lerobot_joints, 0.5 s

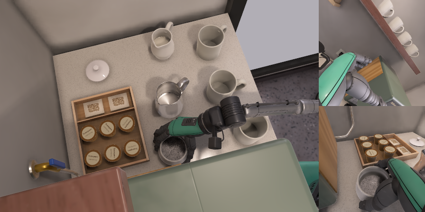R joints 7 28 25 95 28 -60 43, 526 -503 37, 46 32 -82, 61 -79 3, 78, tips 16 1 125, 21 93 125, 4 96 125, -13 92 121, -27 92 108. L joints 46 22 4 122 -112 75 -96, 468 116 489, 11 -99 -2, -99 -11 1, 96, tips 15 12 123, 21 -106 124, 4 -106 125, -13 -107 122, -28 -104 102. Torso joints 337. Camera 598 -382 889, -12 -29 -95, -86 51 -5
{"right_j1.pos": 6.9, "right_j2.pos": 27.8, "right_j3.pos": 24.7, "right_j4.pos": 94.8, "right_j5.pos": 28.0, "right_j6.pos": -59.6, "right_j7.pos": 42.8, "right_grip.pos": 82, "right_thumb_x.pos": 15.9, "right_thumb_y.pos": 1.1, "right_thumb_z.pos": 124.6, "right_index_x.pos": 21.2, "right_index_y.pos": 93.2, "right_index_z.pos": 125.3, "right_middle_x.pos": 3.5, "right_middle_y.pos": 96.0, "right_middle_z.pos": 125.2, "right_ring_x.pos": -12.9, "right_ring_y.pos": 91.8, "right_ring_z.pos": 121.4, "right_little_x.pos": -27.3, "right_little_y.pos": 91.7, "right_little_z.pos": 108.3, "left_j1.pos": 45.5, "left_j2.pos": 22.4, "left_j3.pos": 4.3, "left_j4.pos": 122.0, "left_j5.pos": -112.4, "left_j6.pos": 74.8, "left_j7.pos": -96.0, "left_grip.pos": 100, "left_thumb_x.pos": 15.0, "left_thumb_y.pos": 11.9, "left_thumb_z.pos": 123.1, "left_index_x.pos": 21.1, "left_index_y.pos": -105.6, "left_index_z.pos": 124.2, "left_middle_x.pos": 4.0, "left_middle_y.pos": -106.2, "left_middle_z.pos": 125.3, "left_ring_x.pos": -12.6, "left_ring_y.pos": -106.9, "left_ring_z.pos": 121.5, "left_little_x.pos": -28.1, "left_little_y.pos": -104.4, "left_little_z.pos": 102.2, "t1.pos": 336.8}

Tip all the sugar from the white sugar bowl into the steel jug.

{"right_j1.pos": 8.2, "right_j2.pos": 29.7, "right_j3.pos": 25.7, "right_j4.pos": 97.5, "right_j5.pos": 28.8, "right_j6.pos": -64.3, "right_j7.pos": 43.9, "right_grip.pos": 66, "right_thumb_x.pos": 16.0, "right_thumb_y.pos": 38.0, "right_thumb_z.pos": 120.6, "right_index_x.pos": 20.3, "right_index_y.pos": 72.3, "right_index_z.pos": 125.4, "right_middle_x.pos": 3.8, "right_middle_y.pos": 84.1, "right_middle_z.pos": 125.1, "right_ring_x.pos": -12.0, "right_ring_y.pos": 85.7, "right_ring_z.pos": 121.4, "right_little_x.pos": -27.2, "right_little_y.pos": 91.7, "right_little_z.pos": 108.8, "left_j1.pos": 45.5, "left_j2.pos": 22.4, "left_j3.pos": 4.4, "left_j4.pos": 122.1, "left_j5.pos": -112.3, "left_j6.pos": 74.9, "left_j7.pos": -96.0, "left_grip.pos": 100, "left_thumb_x.pos": 15.0, "left_thumb_y.pos": 11.9, "left_thumb_z.pos": 123.1, "left_index_x.pos": 21.1, "left_index_y.pos": -105.6, "left_index_z.pos": 124.2, "left_middle_x.pos": 4.0, "left_middle_y.pos": -106.2, "left_middle_z.pos": 125.3, "left_ring_x.pos": -12.6, "left_ring_y.pos": -106.9, "left_ring_z.pos": 121.5, "left_little_x.pos": -28.1, "left_little_y.pos": -104.4, "left_little_z.pos": 102.2, "t1.pos": 336.8}
